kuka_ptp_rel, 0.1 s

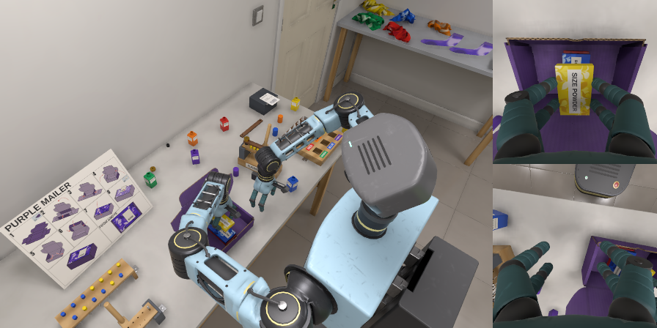R joints 91 42 -117 108 82 -65 -34, 424 -158 140, 0 0 -100, -20 98 0, 71, tips 19 -43 131, 19 44 131, -19 43 131, -19 -43 131. L joints 75 8 -101 67 81 -72 -27, 492 1 106, 0 0 -100, 0 100 0, 44, tips 19 30 130, 19 -31 131, -19 -30 131, -19 30 131. Torso joints 815. Base. Camera 32 410 1117, 43 -50 -75, -75 -67 2

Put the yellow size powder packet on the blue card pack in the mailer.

R: GRIP(71.2)
L: PTP_REL {A1 -1.47, A2 -0.95, A3 -0.23, A4 -2.31, A5 -0.58, A6 1.09, A7 -0.93}
L: GRIP(29.8)
